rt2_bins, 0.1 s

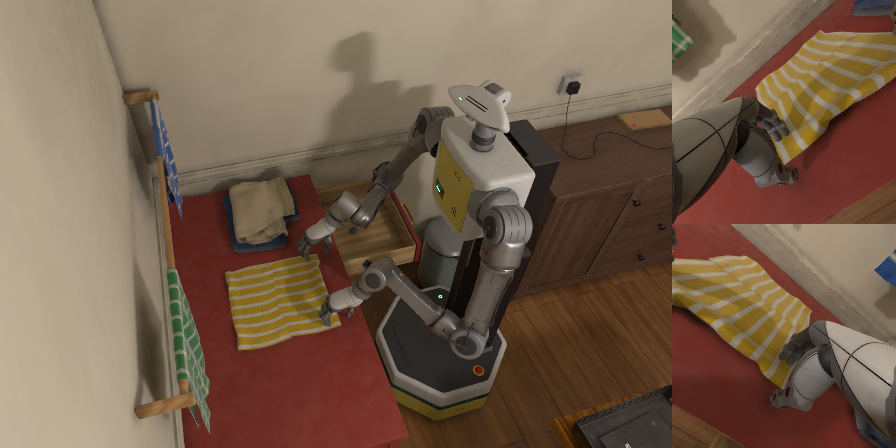R 516 -150 829, 4 0 -100, 100 7 4, 51, tips 13 17 135, 25 85 135, 7 85 135, -11 85 131. L 517 117 827, 4 0 -100, -100 8 -4, 51, tips 13 -17 134, 25 -84 135, 7 -85 135, -11 -85 131. Base. Camera 804 1041 2328, -20 -65 -74, -96 28 0

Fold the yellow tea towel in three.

0 128 128 128 128 128 128 128 128 128 128 128 128 128 128 128 128 128 128 128 128 128 128 128 128 128 129 128 128 128 128 128 128 128 128 128 128 128 128 128 128 128
